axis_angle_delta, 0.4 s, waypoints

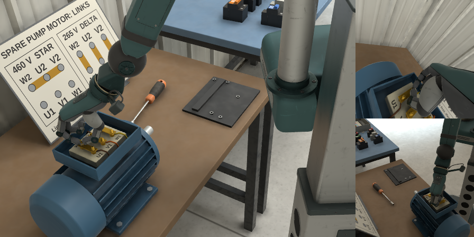R 1 602 206, -11 6 -99, 8 100 5, 0, tips 18 36 106, 19 56 108, 7 44 71. Base. Camera -720 336 868, 77 5 -64, 1 -100 -6

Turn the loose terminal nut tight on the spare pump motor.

position: 0.0 0.0 -0.1; gripper: 0.4; thumb: 0.0 -0.2 -0.1; index: 0.1 0.5 0.0; middle: 0.0 0.0 -0.1
base: 0.0 0.0 0.0
